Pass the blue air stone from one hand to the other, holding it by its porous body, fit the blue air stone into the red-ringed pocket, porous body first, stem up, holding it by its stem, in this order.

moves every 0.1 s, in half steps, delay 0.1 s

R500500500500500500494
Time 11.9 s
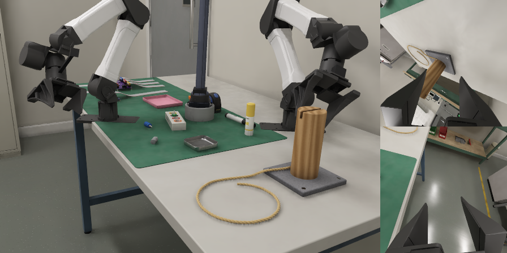C519 R421566479521565427431457442075 L579566470467565432592539492075

R506500502499494504500 L497498497500502500500
R516502506501486511494 L492496493499504502500
R523504510500480518500 L487492491499508502500
R529502512499472523494 L484488488499510502500
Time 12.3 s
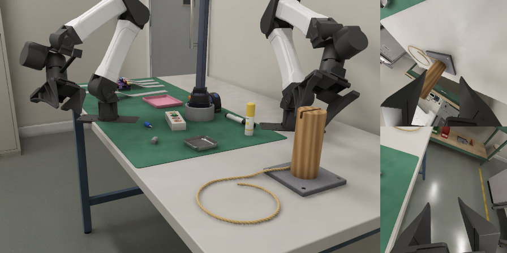C519 R423566480522566428436454438063 L578566469465565432591540491075

R532502515499470526500 L481488488497512503500
R535502515500468524495 L478490491497512503500
R534504516500468524500 L478492494497514503500
R532504515499466523494 L480490496497514503500
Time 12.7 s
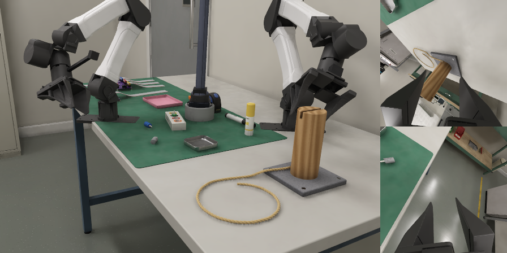C519 R429567483526570433458446427052 L574565468459564435590541484075

R531504516497466524500 L480492498497514503500
R531504516497466524494 L480492501497514503500
R530504518499466526500 L479494503497514503500
R528504519500466524494 L480494504497512503500
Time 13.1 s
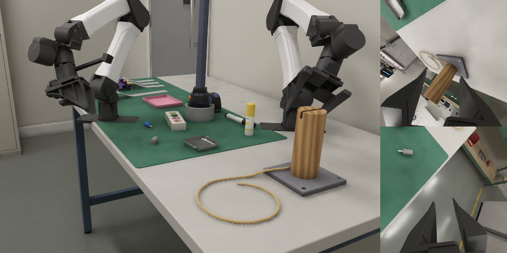C519 R435568486529573438485440421040 L571564468452562438587543476075

R527504521499466523500 L479494506497512503500
R527506521499466523500 L481494507497514503500
R527506521499466523500 L481494507497514503500
R526502522497466524500 L481494507497514503500
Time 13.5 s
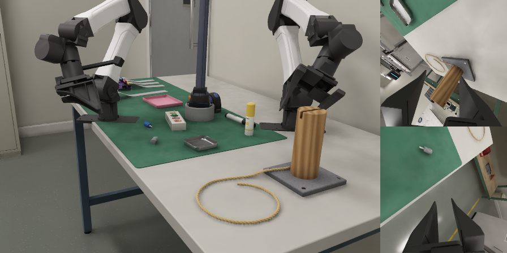C519 R441570490531578445512439421034 L567563469446561441584544468075

R523502523497468524500 L479494506496512505500
R523502523497468524500 L479494506497512503500
R523502525497466524500 L480496504497514503500
R521500524497466524500 L479496503497514503500
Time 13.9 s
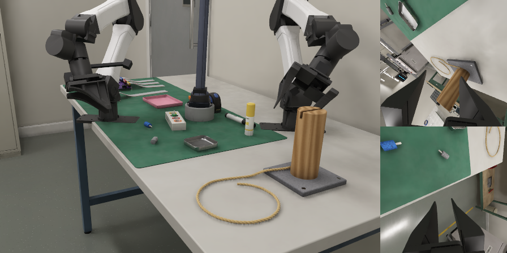C519 R446570494530582451538442428034 L563563471441559445580545461075

R520500526497466524500 L479494503497514503500
R520500526497468524500 L479490503496514502500
R519500527497468524500 L480490501496512505500
R519500527496466523500 L480492501496512505500
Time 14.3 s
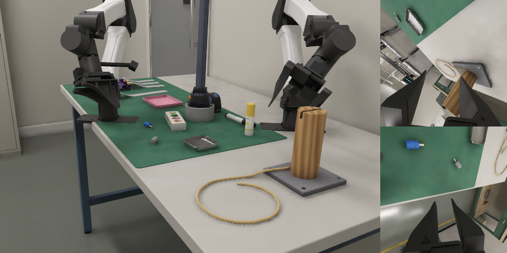C519 R450571499527585456562449440034 L559562471435557450576546454075

R516502527496466523500 L479492500497514503500
R516502527496466523500 L479492500496514502500
R516500527496464523500 L480492501497514503500
R516500527496464523500 L482492503497514503500
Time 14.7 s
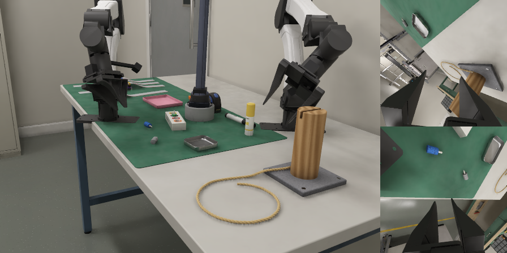C519 R454571504524588460581459458034 L555561472430555454571547448075

R514500526497464521500 L480492501497514503500
R514502526497464521500 L480492504496514505500
R514502526497464521500 L483494504497512503500
R516504524496462520500 L487496502496510502500
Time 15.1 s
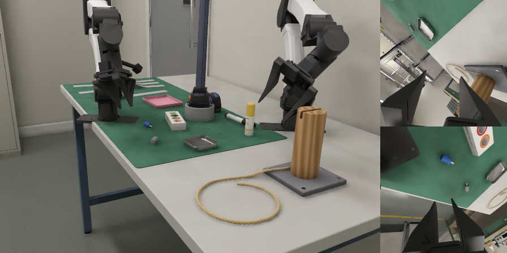C519 R457572509520591464593471479034 L552560473425553460565548441075

R514506523498464520500 L492496501
R514508523500464518500
R513506525498462520500
R513506525498464520500
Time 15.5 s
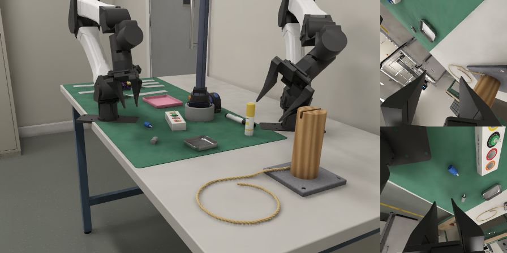C519 R460573513518593467598482503034 L551560473424552462563548439075

R513508525497464521500
R511510523496464520500
R511510523496464520500
R511510523496464520500
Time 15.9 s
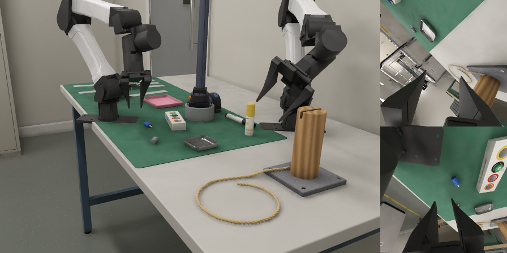C519 R463575518513594469596495527034 L551560473424552462563548439075

R511512523496464520500
R511516523493464520500
R508518521493468517500
R507520517494474513500
